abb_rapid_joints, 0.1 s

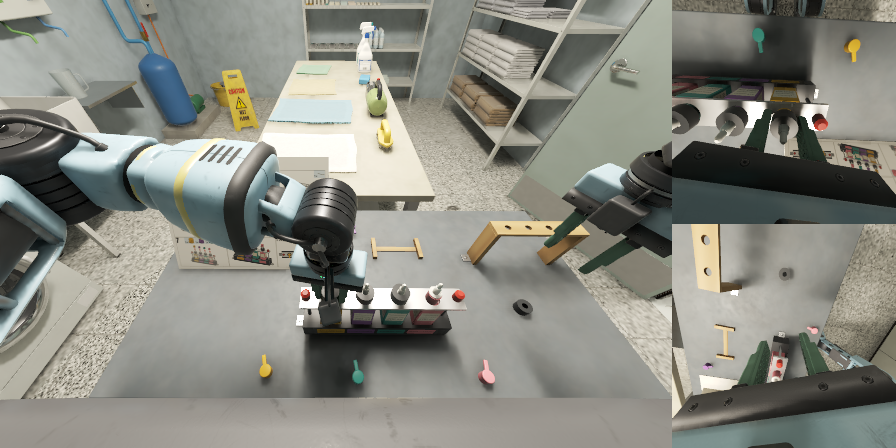R joints 138 76 -98 124 103 -100 114, 380 -363 1049, 0 0 -100, -91 -42 0, 42. L joints 121 16 -100 116 -88 79 88, 367 10 933, 0 -1 -100, 19 98 -1, 34. Torso joints 427. Base. Head 0 48. Camera 182 0 1334, 67 0 -74, 0 -100 0
T_ROB_R: MoveAbsJ [137.9,76.4,-97.5,123.9,103.2,-99.7,113.5], vmax, fine, tool0;
T_ROB_R: g_MoveTo 42.0;
T_ROB_L: MoveAbsJ [121.4,15.8,-100.1,115.7,-87.6,79.5,88.1], vmax, fine, tool0;
T_ROB_L: g_MoveTo 34.4;
Set_torso [426.6];
Set_base [0.0,0.0,0.0];
Set_head [0.0,48.0];

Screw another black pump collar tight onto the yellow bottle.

T_ROB_L: MoveAbsJ [121.3,15.8,-100.1,115.7,-87.7,79.5,88.2], vmax, fine, tool0;
T_ROB_L: g_MoveTo 29.3;
Set_base [-0.1,0.0,0.0];
